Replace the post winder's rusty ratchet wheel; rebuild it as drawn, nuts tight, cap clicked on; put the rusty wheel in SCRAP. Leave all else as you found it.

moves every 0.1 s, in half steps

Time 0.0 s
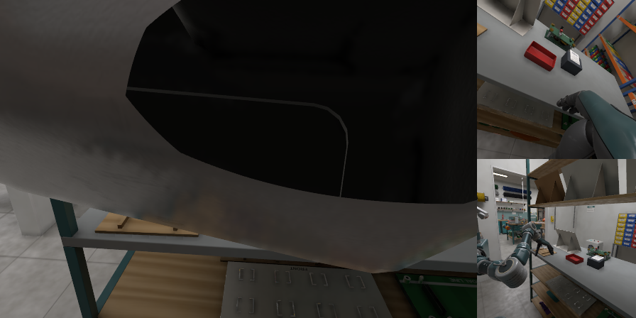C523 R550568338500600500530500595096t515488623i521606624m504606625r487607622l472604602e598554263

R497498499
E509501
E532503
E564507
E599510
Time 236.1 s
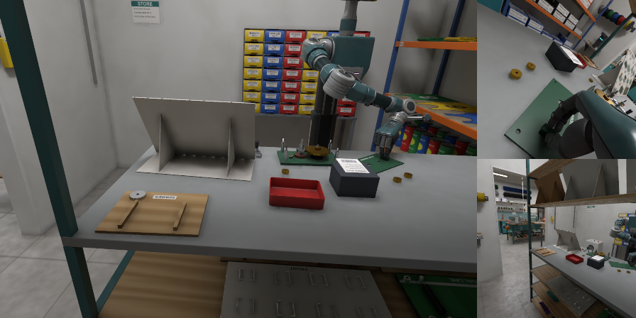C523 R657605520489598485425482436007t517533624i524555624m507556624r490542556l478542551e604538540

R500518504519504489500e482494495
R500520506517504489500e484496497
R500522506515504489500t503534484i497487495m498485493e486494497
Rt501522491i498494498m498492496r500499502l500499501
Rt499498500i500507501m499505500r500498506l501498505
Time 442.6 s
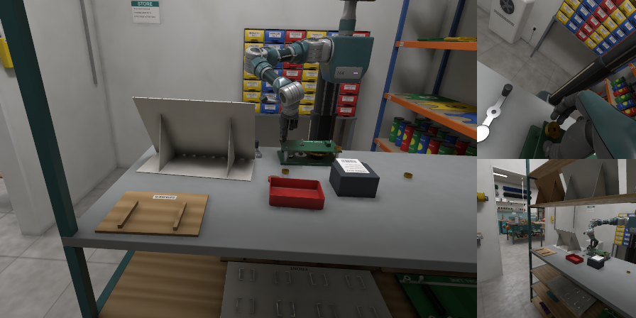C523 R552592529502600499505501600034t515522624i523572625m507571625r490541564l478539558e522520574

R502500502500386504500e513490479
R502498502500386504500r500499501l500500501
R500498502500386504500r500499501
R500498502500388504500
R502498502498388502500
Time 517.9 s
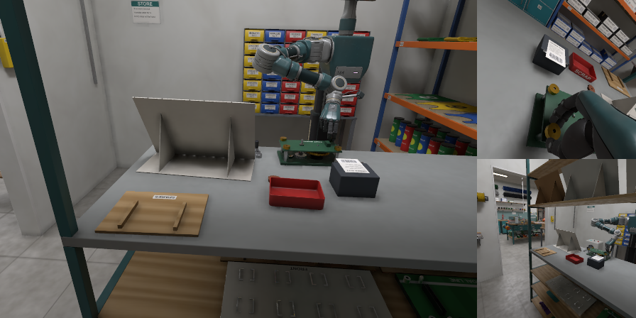C523 R602591529501600499457500410020t513528624i523564625m506564625r490543556l478542551e531517562

R504502500500610500500t503515496m500494498e580530432
R504502500502610500500e579498436
R504500500502610500500t504516495i499494498m500493497e579462440
R504500500502610500500e573442450
R504500500500610500500e562442461
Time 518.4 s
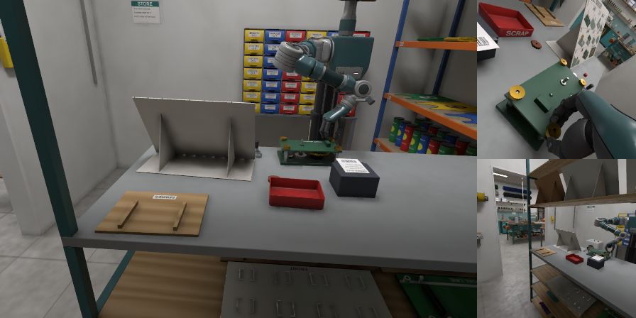C523 R602592529500600499401500486020t513530624i523564625m507564625r490543556l478542551e551514547

R502500498500610498500t505516495i499492498m499491497
R502500498500612498500t505519494i499490497m499490496
R502500498502612498500t505521494i499489497m499488496e506490496
R502500498500610498500t505521493m500489496
R502500498498610498500
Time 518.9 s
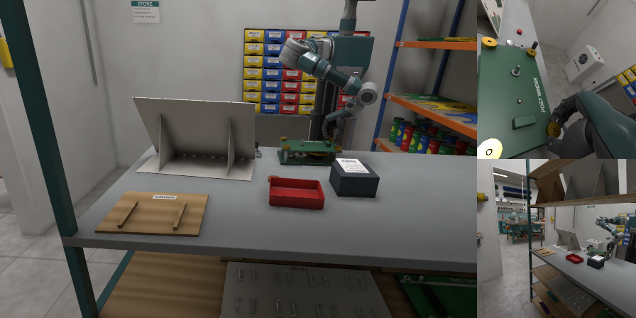C523 R602591529499600499433500575019t514531624i523565625m506564625r490543556l478542551e557511544

R500500500500612496500t504518494i499490497m500490496
R500500498500612496500t503515495i499491497m499491497e450512527
R500500498498612498500t503514496m499492497
R500500500498612498500t503513497i498492498
R498500500498612496500
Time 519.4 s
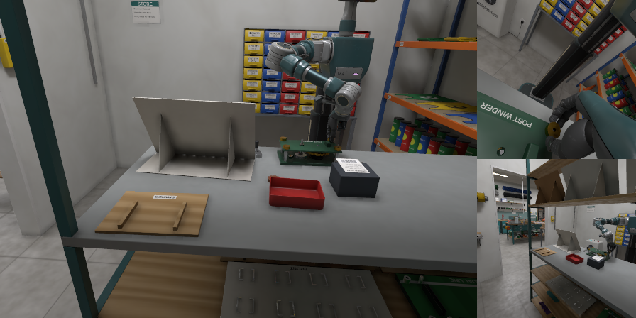C523 R602591529499600500526500597020t515530624i523565625m506564625r490543556l478542551e544514551

R498500500498610496500t503513496m500493498
R500500500498610498500i499493498
R500500500498612498500t503511497m500494498
R500500500498612498500
R498500500498610498500t502511497
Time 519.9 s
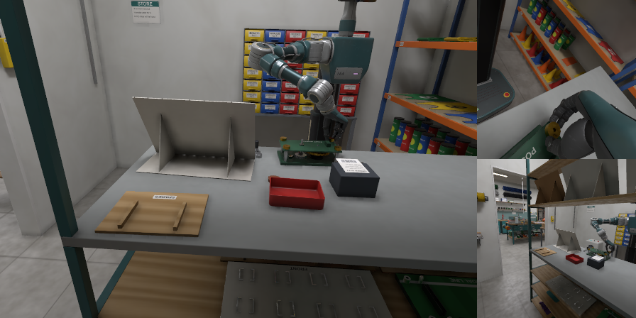C523 R601591529499600500595501532020t515530624i523565625m506564625r490543556l478542551e526515568

R498500500496606498500t502512497
R500500500496590498500
R500500500498574498500
R500500500498566498500
R502498502498552498500
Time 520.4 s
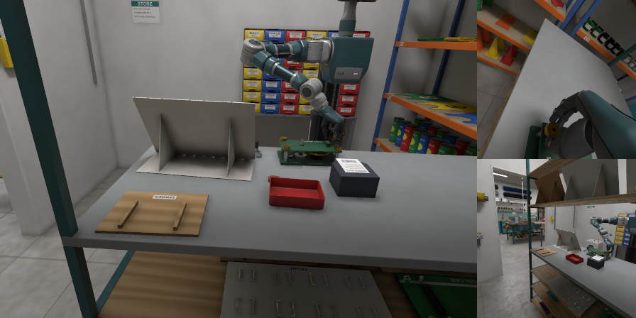C523 R601592529500600500592500461020t516530624i523565625m506564625r490543556l478542551e518512580

R502498502498528498500
hold
Rt500507498i500494499m500496499
Rt500508498
R502500500498494502500t500505499i499497499m500497499
R502502500500480502500t500501500i499500500m500499500
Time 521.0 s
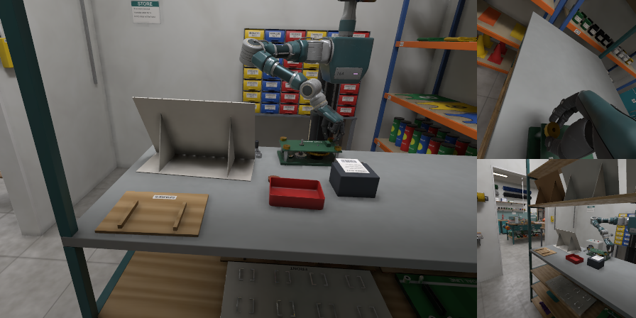C523 R601592529500600499590499456020t515529624i523565625m506564626r490543556l478542551e517512582

R502502498500460502500t500499500i499501500m500501500
R502502500500442502500t500499500i500501500m500502500
R502502502500432500500t500498500i500502500m500503500
R504500504500422500500t500498500i500502500m500503500
R504498502500406500500t499495500i500505500m500507500r500499502l500499501
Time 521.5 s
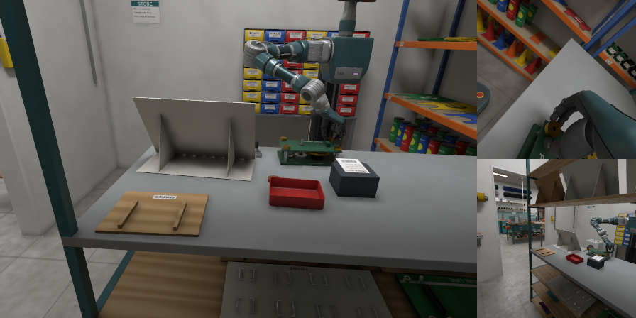C523 R601592529500600499600500506026t516527624i523569625m506567626r490543556l478542551e521514575

R504498502500394502500i501504500m500505500r500498506l501498505
R504498500500388502500i501501500r500499504l500499504
R504500502500386502500r500497504l500500505
R502500502500386502500r500498504l500499504
R502500502500386502500l501499504
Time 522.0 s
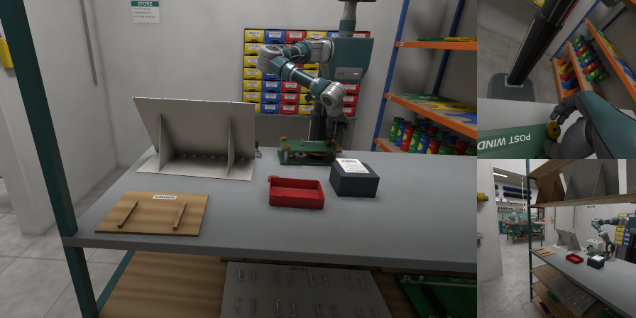C523 R602592529501600499550500587033t515524624i524571626m506572626r490540562l478540557e536517557

R502498500500386502500
R502498500498388504500t500499500r500500502e567490453
R500498500498388504500r500501502
R502500502498386504500l500500501
R502500502498386504500e545480474
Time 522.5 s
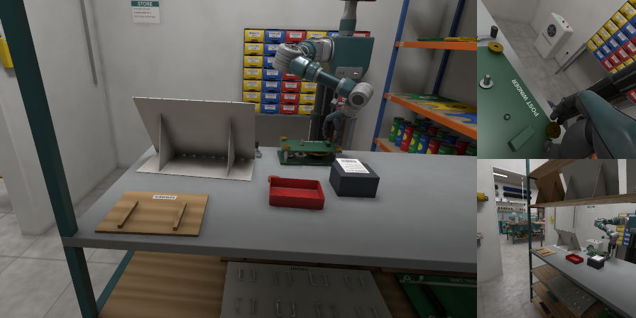C523 R602592529501600500453500588034t515522624i524571626m506572626r490540566l479539559e552515547

R500498500498386502500
R500498500498386502500
R502500502498388502500
R504500502498388502500
R504498500498388502500e490464505
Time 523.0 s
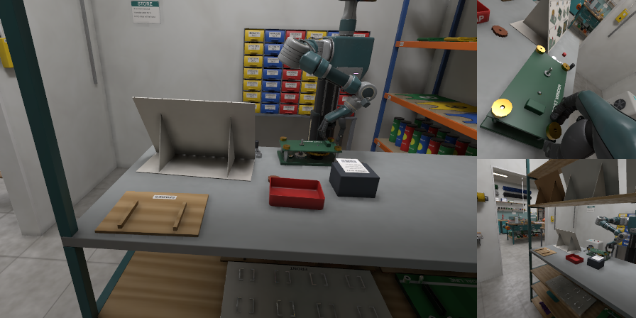C523 R602592528501600500400501505034t515522624i524571626m506572626r490540566l478539560e556509544

R502498502498388502500e473470515
R502498502500388502500
R502498504500388502500
R502498500498388500500e423494552
R502500502500388500500e396522577
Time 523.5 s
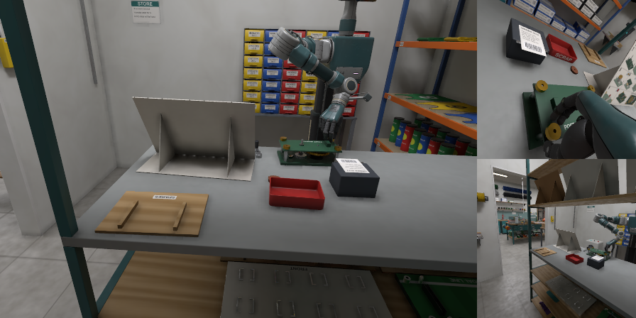C523 R602592529500600500443500418033t515522624i524571625m505570625r490540566l478539560e544503552

R502502502500388500500e381548602
R502504500500388500500
R498504498498390500500t500505500i500495500m501497501e412520608
R500500500498394498500
R500498502498406498500t500505500i500494500m500494500
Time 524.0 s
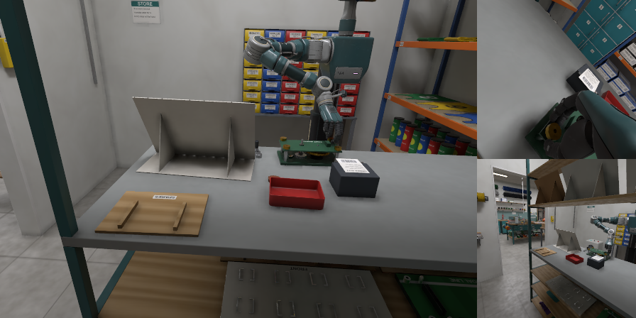C523 R602592529499600500538500407027t515525624i524567626m507568626r490540566l478539560e521508575

R502494500498442498500t500502500i500499500m500499499
R502498498500486498500t501510498i499495499m500494498r500500499l501500499
R500500500502538498500t502523492i498489496m499489495r500500497l501500497
R500500500500578498500t503532488i498485495m499485494
R502498500500602498500t503528489m499487494r500500497l501500497
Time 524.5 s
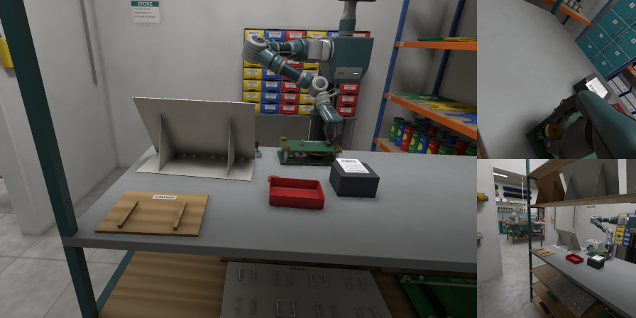C523 R602592529500600500536500407019t516530624i523563625m506564625r490540564l479539557e520509576

R502498498500612500500t502526491i498488496m500487495r500500497l501500497e548546432
R502498498500616500500t502523492i498489497m500488496e571536416
R502498500500616500500t501520493i499492497m500491496r500500497l500500498
R502500500500616502500t502517495i499494498m499492497r500500497l500500498
R498504502502618500500t504512497i500499500m498494498l500500498e582520434
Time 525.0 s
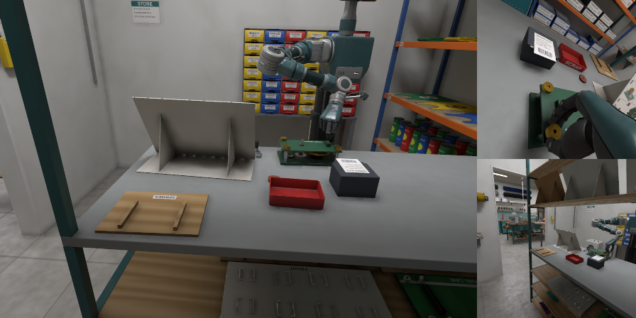C523 R602592528501600499440500420019t514529624i524561624m507564625r490540560l479539554e538520557

R500500502502618500500t503508498i499500500m499496499r500501497l500501498e581486438
R502500502502616500500t502507498e579454444
R502500502504616500500i500499500e570442456
R502500502502618498500r500502499l500501499
R502500502502618498500t501512497i500496499m500493497e531472484
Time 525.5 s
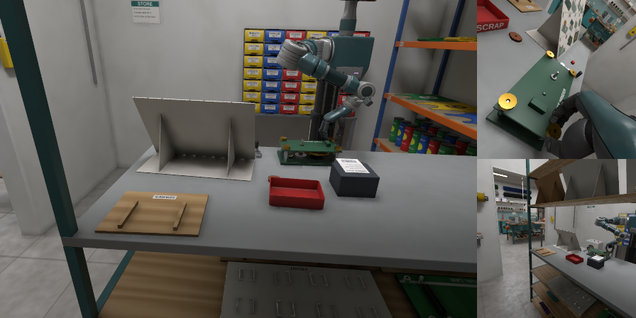C523 R601592528500600498401500511020t515529624i524563625m506565625r490541557l479541552e555513545

R502500502502618498500t502514496i499494498m500491496
R504498502502618498500t501515496i499494498r499501499l500501500
R502500502502616498500t502515496i499493498m500489496
R502500502500616498500t501515496e465516518
R502500502500616498500
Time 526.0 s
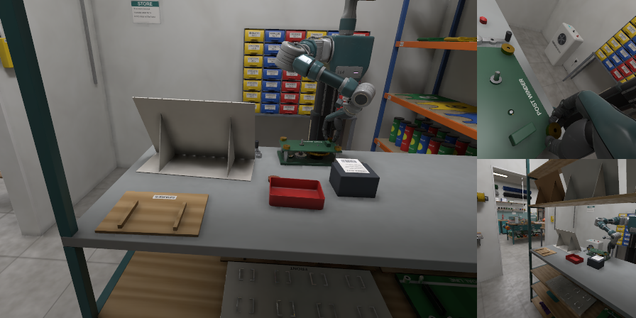C523 R601592529500600499460500592019t516530624i524563625m506565625r490543556l478542551e552514546

R502498502500616498500t500514496m500490496
R502500500500616498500t500513496i499494498m500492497
R502500500498614498500t500511497i499495499
R502500500498614498500t500510498
R502500500498616498500
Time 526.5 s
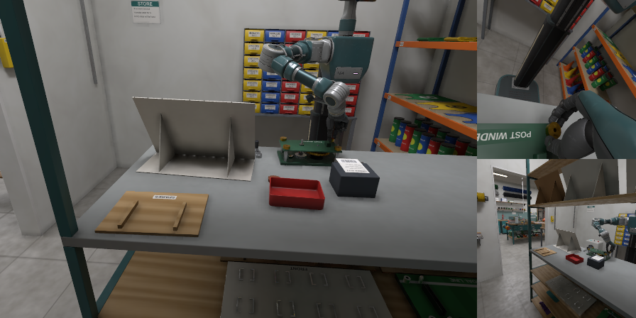C523 R601592529500600500559500581019t516530624i524563625m507565625r490543556l478542551e535516559

R502500498498616498500t499509498i499495499m499493498
R502500498498614498500t499507498i499496499m499494498
R502500498498610498500t498505498i499497499
R500500498498598498500t498503499i499498499m500495498r500500501
R500498498498580500500t498503499r500499502l501499501
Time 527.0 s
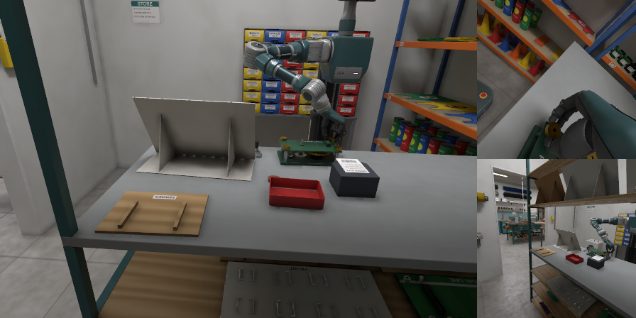C523 R602592529500600501600500495020t516529624i524563625m506565625r490543556l478542551e520514577

R500498498498568500500t498507499i499496499m500493498
R502498498496560500500t499512497i499494498m500491497
R502498500496538500500t499515496i499492498m500490496r500501499
Rt499514496i499494498m500492496l500501499
Rt499511497i499496499m499493497
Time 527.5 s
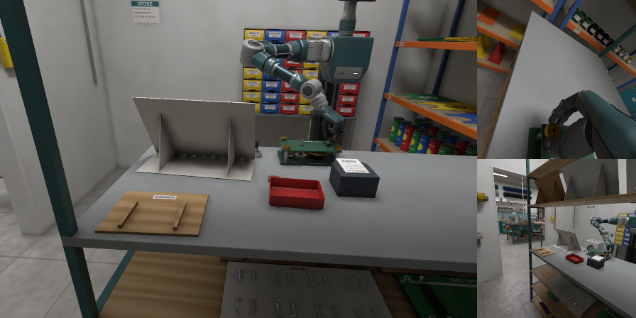C523 R602592529501600500589499454019t516529624i524562625m507564625r490543557l478541552e517513582

Rt499509498i499497499m499494498r500501499
R500498500498496502500t499507498i499498499m500496498r500500499
R500500498498482502500t500502500i500499500m500498500r500499500
R500502498498466502500t500499500i500499500m501500500r500500501
R500502500498448502500i500501500m500501500
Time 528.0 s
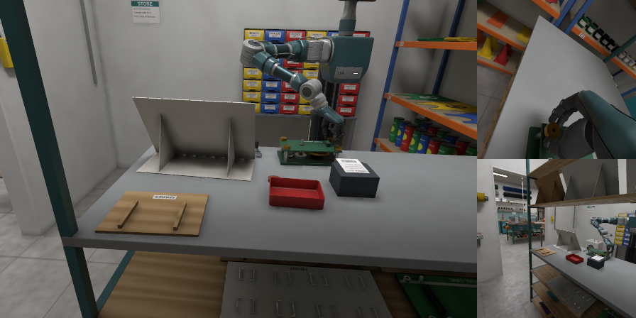C523 R602592529501600500593499464022t517528625i524564625m507564625r490542557l478542551e518513581

R500502500498432502500t499498500i500501500m500502500
R502500502500420502500t499498500i500502500m500503500
R504500504500406502500t499495500i500504500m500506500r500499501l500499501
R504500504500394502500i499505500r500498504l500498503
R504500504500388502500i499505499r500500504l501498505
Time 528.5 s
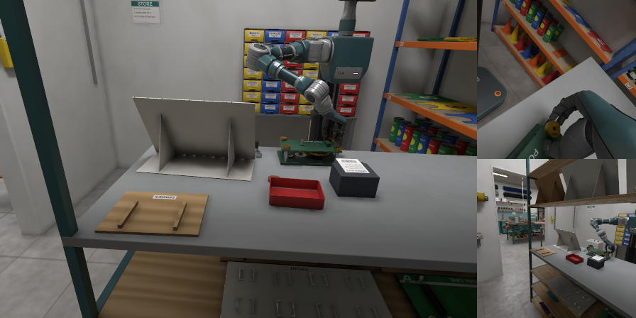C523 R601592528500600499593500537032t516523625i524570626m507570625r490542559l478541552e525516570

R504500502500388502500i499502500r500500504l500499503
R502498502500386502500r500500503l500500502
R502498502500386502500i500499500l500500502
R502498500500386504500t497498500r500500502
R502500500500386504500r500500502
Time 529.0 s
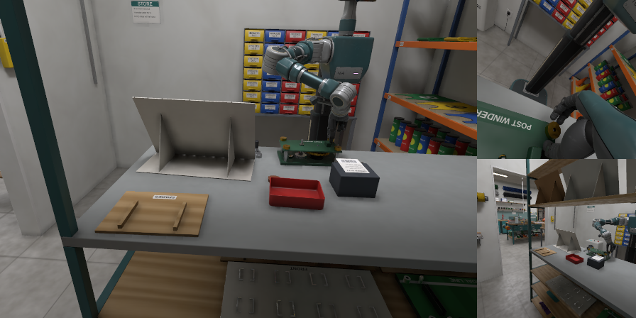C523 R602592529501600500517500598034t515522625i524571625m507571625r490541563l478540557e542518553

R502500502498386504500t499500500l500500502e560484459
R502500504498386504500r500499501
R500498502498386504500r500499501
R500498500498386504500l501500501e537472480
R502498500498388502500l501499501
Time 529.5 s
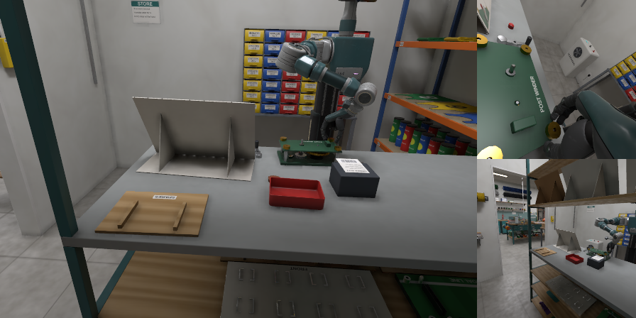C523 R602592529501600500425501566034t515522625i524571625m507571625r490541566l478540559e555514545

R502498500498388502500e514466493
R502500502498386502500
R502498502498386502500
R502498502498388502500
R502498502498388502500e469464518
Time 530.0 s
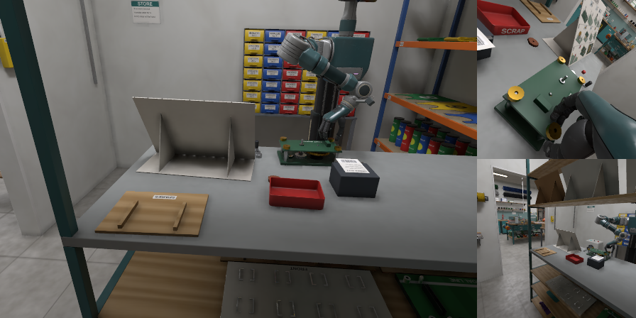C523 R601592528501600499404501471034t515522625i524571625m507571625r490540566l479539560e554506545

R504498502500388502500
R504498502500388502500e430492544
R502502500500388502500e394528571
R500502500498388500500e377542596
R500504500500390498500e384546612
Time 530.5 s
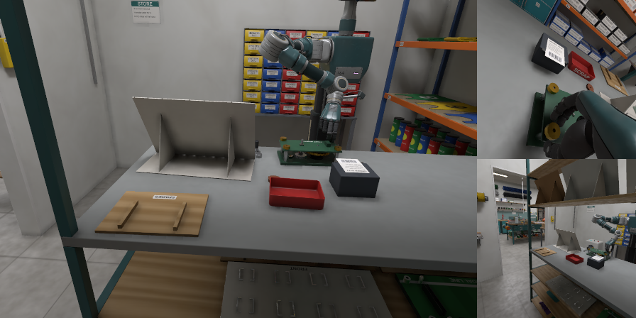C523 R602592529500600500474500403032t515522625i524571625m506567624r490540566l479539560e534506559

R500504498500392500500t500503500i500499501m500501502e400536613
R500500500498396500500t500506500i500496500m500496500
R500498502498400498500i500495500m500495500
R502498502498428498500t500503500m500498500
R500496498498466498500t501514496i499493498m499493497r500500499l500500499
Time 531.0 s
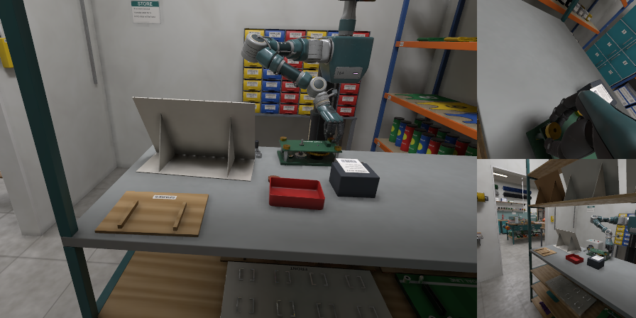C523 R602592529499600499557500418025t515526625i524567625m507566625r490540566l479539560e519507578

R500500498502516498500t503529489i498487496m499487494r500500497l500500497
R502500498502564498500t504538483i498483494m499483492l501500497
R502498498500596498500t504533486i498486495m500487494r500500497
R502498498498610498500i498485495m500486495r500500497l501501497e543548442
R504498498498616500500t504529488i498486495m500488495
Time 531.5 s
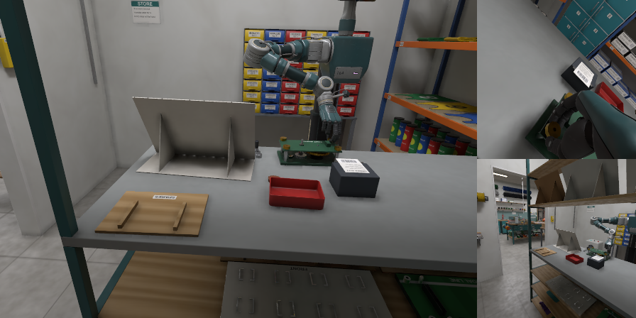C523 R601592529500600500508500400018t515530624i524564624m507563624r490540562l479539556e524514572

R504498498500620500500t503526490i498488496m499490496r500500497l500500498e581534410
R504498498500620500500t503522492i498491497m499492497r500500497l500500498
R498500500500620500500t505517495i499495499m498493498l500500498e584524430
R494504504502620498500t506512497i500501501m498494498r500501497l500501498e581496438
R498502504502620498500t503510497m499493497l500501498e583460440
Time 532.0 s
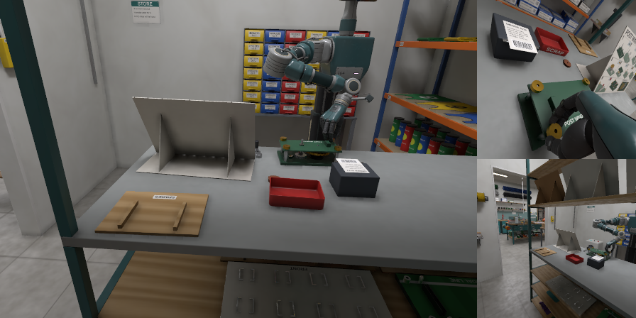C523 R602592528501600499418501443018t516530624i523562624m506565625r490540558l479540553e544519552

R500502504502620500500e577446450
R500500502502620502500t499510497i500497499r499501499l500501499
R500500502502618500500t499513496i499495498m500492497r499502499e537474480
R500500504502616498500t500519494i499492497m500489496
R502498504500616500500t500522492i499492497m500488496l500501500
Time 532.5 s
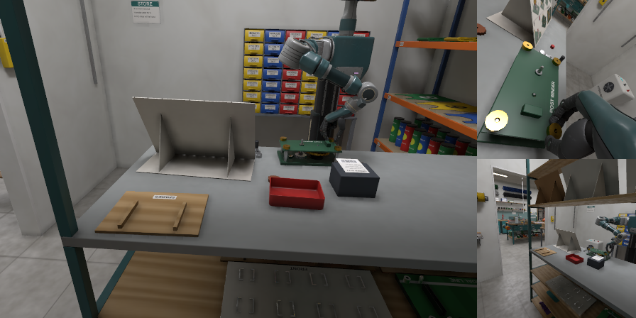C523 R601592528500600499410501544018t516531623i523563624m506565625r490543556l478541551e556511544

R502500504502616498500t501523492i499491497m500487495
R504500504502616498500e469518516
R504500504500614498500t500522492
R504500504500614498500t500520493i498493498m499488495
R504500502500614498500t500518494m499489496
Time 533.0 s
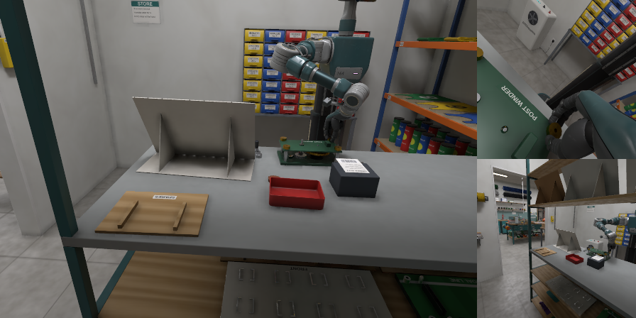C523 R601592529500600500492500600018t516531624i524562624m507565625r490543556l478542551e547516549

R504500502500616498500t499516495i499494498
R504500500498616498500t499515495i499494498m499490496
R504500500498614498500
R504500498498614498500t498514496i499495499
R504500498498614498500t498515495i499494498
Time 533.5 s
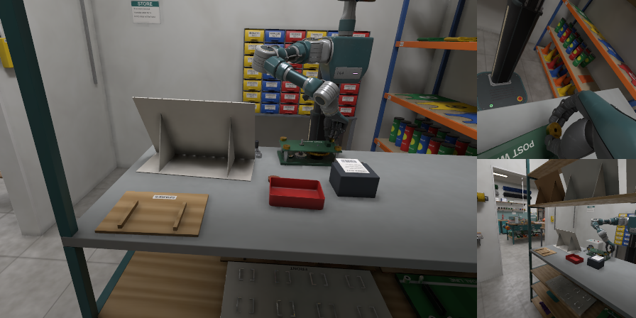C523 R601592529500600500582500557018t517531624i524563625m506565625r490543556l478542551e529517565

R504500496498612500500t498516495i499493498
R502500496498606500500
R502498496496588498500t498517494m500489496
R502498496496574498500
R502500496496566500500
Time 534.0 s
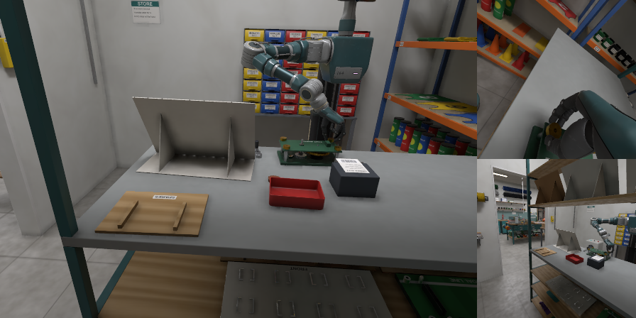C523 R602592529500600501597500474018t517531624i524563625m506565625r490543556l478542551e518514580

R502498496496546500500
hold
R500498494498504502500t497517495i499495498m499490496
R500498494498500502500
hold
